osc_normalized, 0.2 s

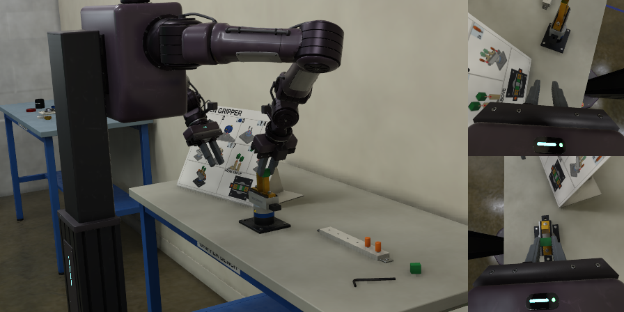R 376 -43 162, 1 54 -84, 100 -2 0, 22. L 350 209 145, 14 -56 -82, -97 -26 1, 24. Base. Camera -551 -1636 621, 45 86 -22, 88 -47 -5

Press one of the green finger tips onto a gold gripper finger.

[0.002, -0.002, -0.022, 0.000, 0.000, 0.000, 0.99, 0.000, 0.000, 0.000, 0.000, 0.000, 0.000, 0.57, 0.000, 0.000, 0.000]
